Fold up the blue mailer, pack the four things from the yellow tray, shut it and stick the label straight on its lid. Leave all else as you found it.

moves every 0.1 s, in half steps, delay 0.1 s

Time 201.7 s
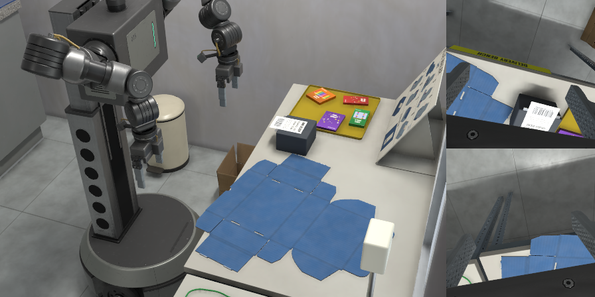C536 R440768589500600500533500594110e388665580 L498758677500600500533500594110e484655734

hold
R500496500 L500496500
R500484500e500484500 L500484500e500484500
R500468500e502468499 L501468502e500468500
R501454502e500456500 L499454503e501456502
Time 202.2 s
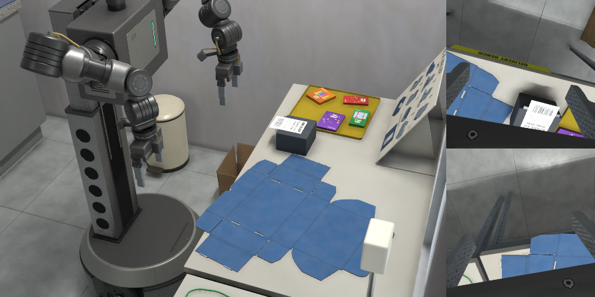C536 R441765589500600500533500594110e388664580 L498756677500600500533500594110e484653734

R499444503e495450504 L499446503e497452503
R498448501e497452503 L500448500e496452502
R498452501e498454501 L500452500e498454501
R500460500e502458499 L500460500e502458499
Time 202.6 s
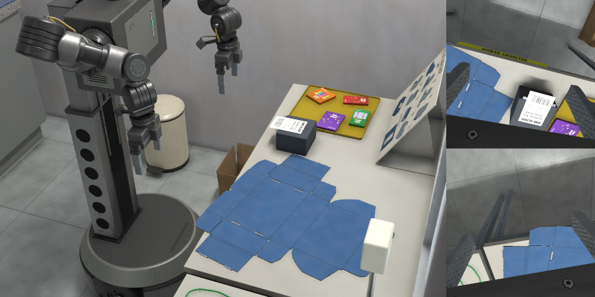C536 R440755589500600500533500594110e387654581 L497745677500600500533500594110e484644734

R502458499e502458499 L500458500e502458499
R500456500e500456500 L500456500e500456500
R500456500e500456500 L500456500e500456500
R500460500e502458499 L501460502e501458497
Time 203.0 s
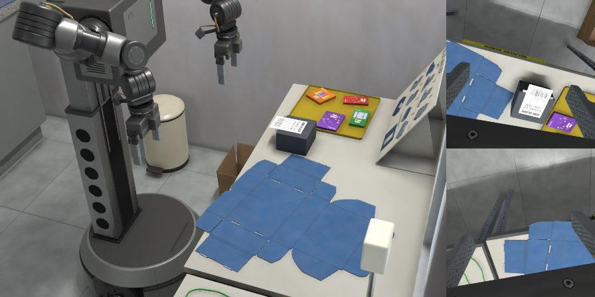C536 R440746589500600500533500594110e387645581 L498736677500600500533500594110e484635734

R500470500e507464495 L501470502e505464496
L500486500
R501498502
hold
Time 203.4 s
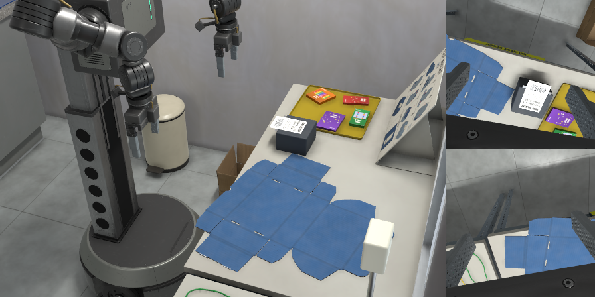C536 R440741589500600500533500594110e388638580 L498731677500600500533500594110e485627733

hold
hold
hold
B500500493
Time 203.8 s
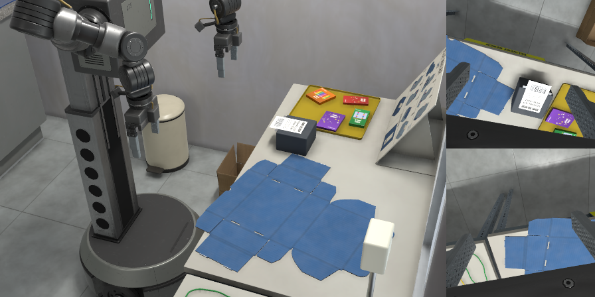C536 R440741589500600500533500594110e388638580 L497731677500600500533500594110e484628734

B500500481
R497500499 B500500465
B500500452
L494498496 B500500440
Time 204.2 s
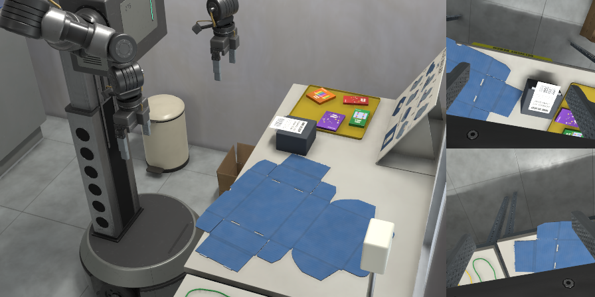C536 R431741586500600500540500592110e381638581 L494731670500600500540500592110e485628729

R495500498 B500500432
L497500499 B500500428
R498498501 B500500426
B500500428
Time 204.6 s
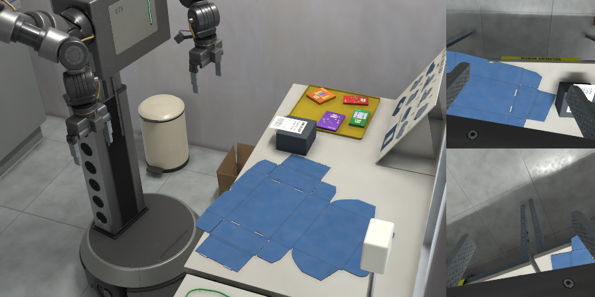C536 R401741581500600500558500582110e352639586 L480731650500600500558500582110e483628711

B500500433
B500500441
B500500452
R504498500 B500500464
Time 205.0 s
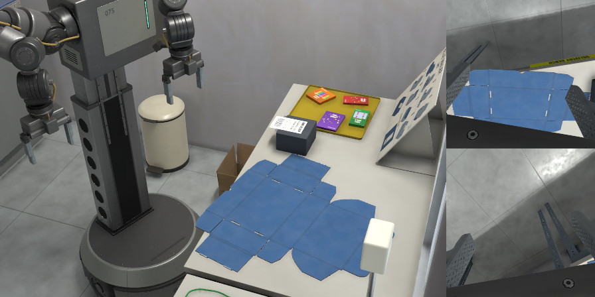C536 R373741583500600500572500569110e325639597 L464731636500600500572500569110e478628694

L503500503 B500500479
R505498502 B502500493
R507500501 L505500502 B511500500
R506500500 B525500502
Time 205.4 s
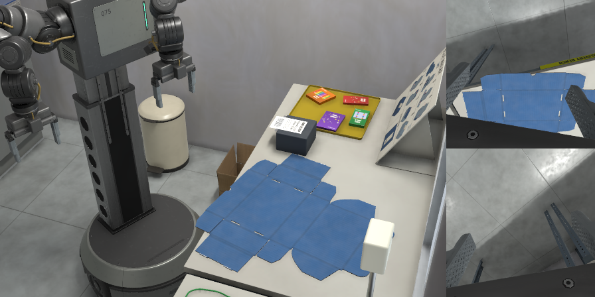C536 R366741584500600500576500565110e316639603 L459731632500600500576500565110e476628688

B539500503
B550500503
B558500504
B561500504
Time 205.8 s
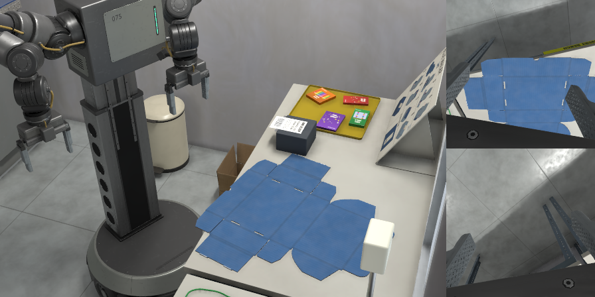C536 R379741571500600500575500566110e327638591 L472731619500600500575500566110e486628677

B561500504
B555500503
B547500503
B536500502
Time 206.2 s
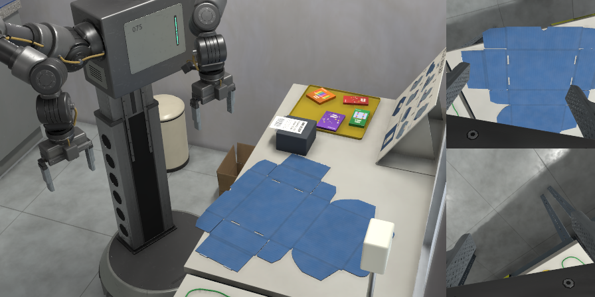C536 R398741551500600500575500567110e345638571 L490731601500600500575500567110e503628659

R495498504 B523500501
hold
hold
hold
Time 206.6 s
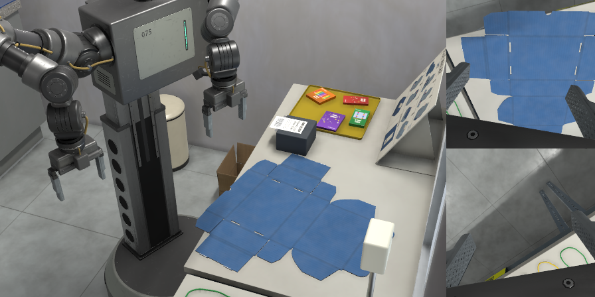C536 R404741544500600501574500567110e353638563 L496732594500600501574500567110e511628651

hold
hold
hold
hold
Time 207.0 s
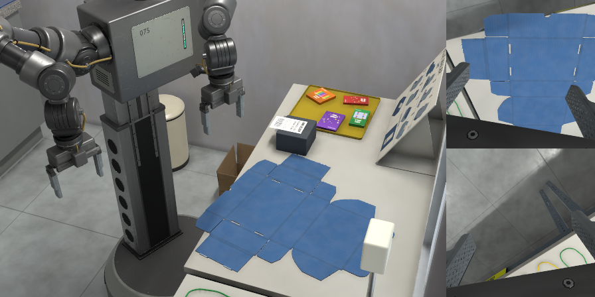C536 R403741546500600500574500567110e352638563 L495731596500600500574500567110e510628651

hold
hold
hold
hold
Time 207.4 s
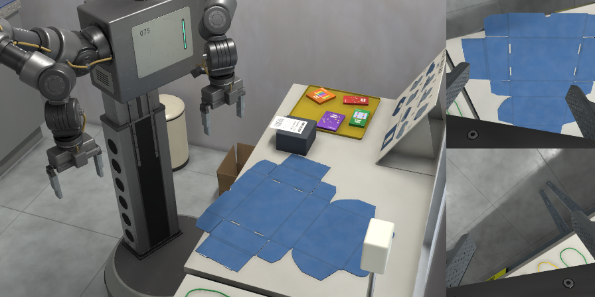C536 R403741546500600500574500567110e353638563 L495731596500600500574500567110e511628651

hold
L504504498500494500500
L506506500498488501500
L511510500497480499500
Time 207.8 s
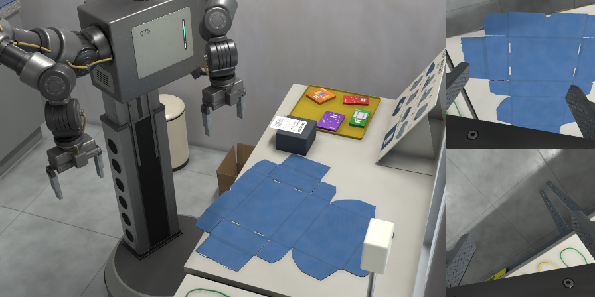C536 R403741545500600500574500567110e352638563 L495732595500600500572500569110e511628651

L515516500496474500500
L519520499496466500500
L523526499496458500500
L528530499494450500500
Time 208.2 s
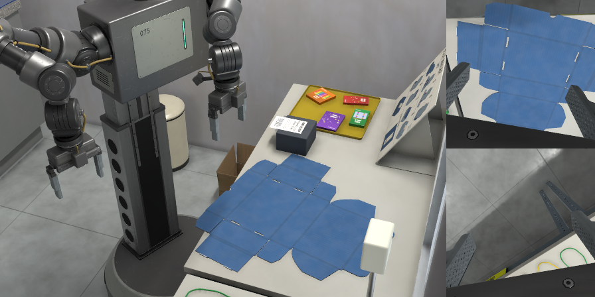C536 R403741546500600500574500567110e352638563 L499735595500600497556502583110e515630651

L530534501493444499500
L534536504493440499500
L539540506491434499500
L542544507491428499500
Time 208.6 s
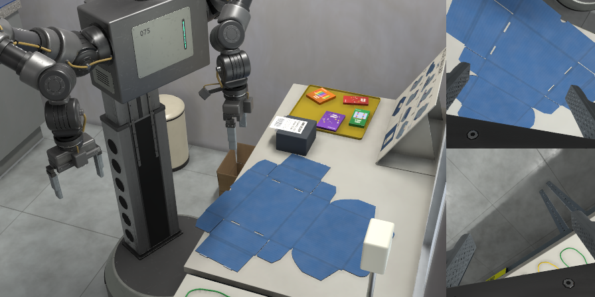C536 R403741546500600500574500567110e352638563 L505743595503600493518506598110e521635649

L543548511491424499500e550544495
L546550514489422500500e553548498
L550554516487418499500e554552500
L550556523487416499500e550554501
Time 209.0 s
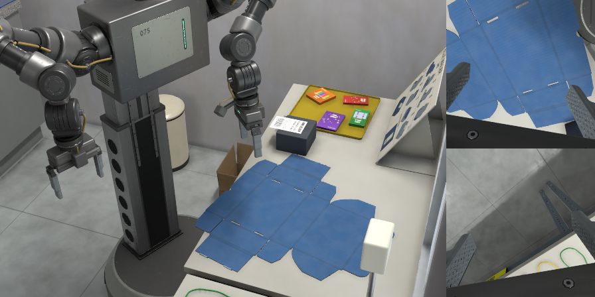C536 R403741546500600500574500567110e352638563 L515753597508599489463513592110e532644649

L549554525487416499500e549554504
L548554528485416500500e547558505
L548556532482418499500e546558507
L549556536482418499500e542560509
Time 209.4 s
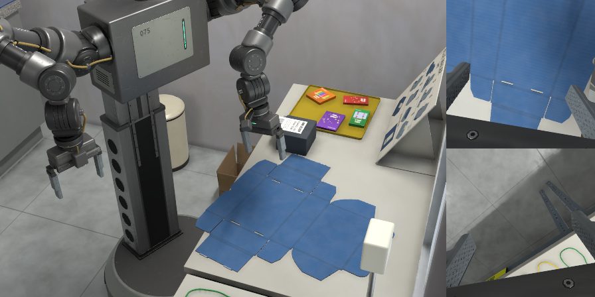C536 R403741546500600500574500567110e352638563 L525765603516598486417521552110e542656649

L547552537482420499500e541560511
L544552538480422499500e540562514
L541550542478426498500e536562515
L537546543478430498500e533558517
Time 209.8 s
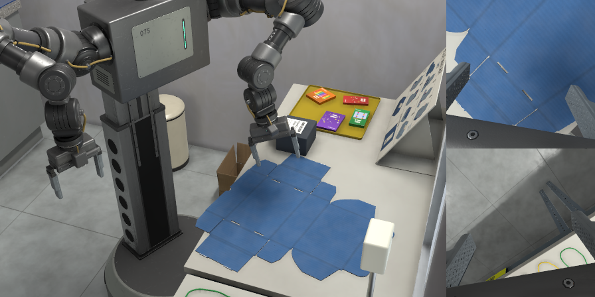C536 R403741546500600500574500567110e352638563 L535776610525596484403525496110e552669651

L534542542478432498500e531562518
L531540539478436500500e526558517
L529538540477442501500e525554520
L526534537478448500500e521546520
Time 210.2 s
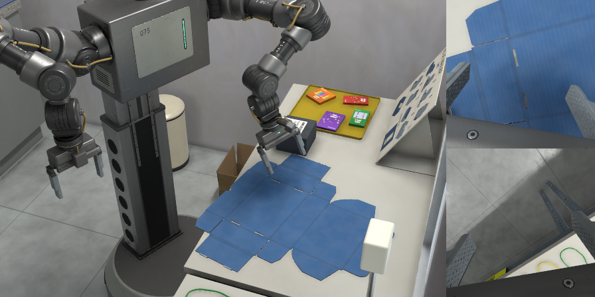C536 R403741546500600500574500567110e352638563 L542785619533593483417520448110e558681655

L521530535478452500500e519546514
L517526532480458499500e515542516
L514522529483464500500e514540518
L512518525485468500500e512534514
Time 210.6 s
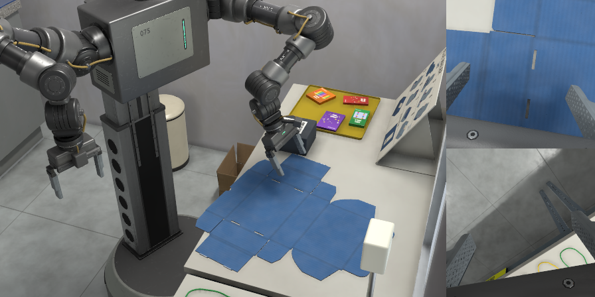C536 R403741546500600500574500567110e352638563 L546791626539590481439510421110e562691660

L511516521487474501500
L507512517489480500500
L505510513491486499500
L503506507494490500500
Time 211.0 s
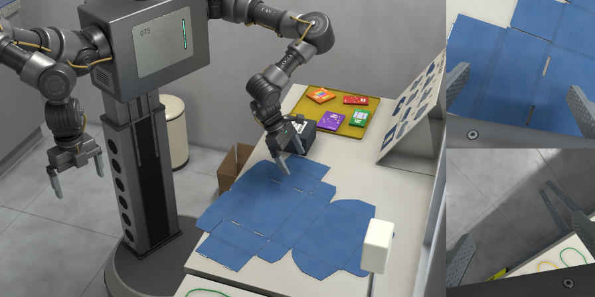C536 R403741546500600500574500567110e352638563 L548794630542589480454502411110e564697662

L502502504
L501500502
hold
hold
hold
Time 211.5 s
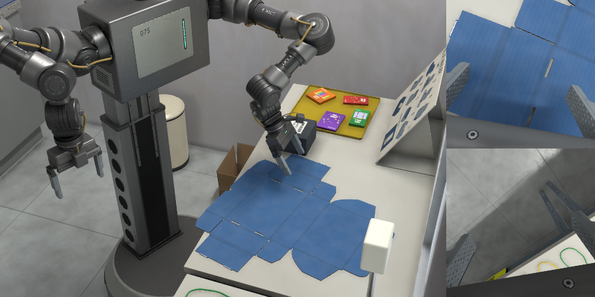C536 R403741546500600500574500567110e352638563 L549795631542588480457500410110e565698663

hold
R497500497499498498500
R491502495498496496500
R484504492498494496500
R478506489496492495500e471512509
R475510486495490493500e464516512
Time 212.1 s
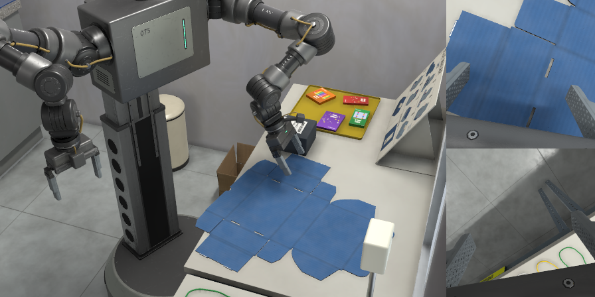C536 R401741545502600499573499569110e349640564 L549795631542588480457500410110e565698663

R473514487494486491500e456524514
R473518487494482491500
R472524490494480490500
R472532490492476490500
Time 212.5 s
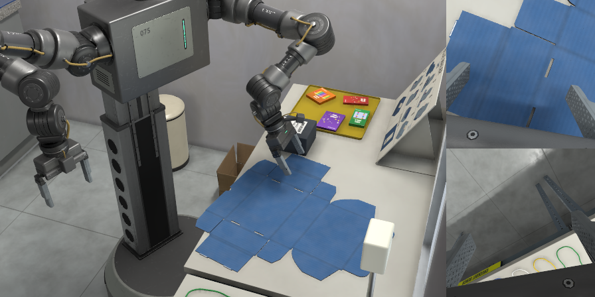C536 R396744542508600496565498576110e340645566 L549795631542588480457500410110e565698663

R477538492492472490500
R483546496491468489500e451564511
R494552500491466489500e453578506
R504558505489460489500e460588501
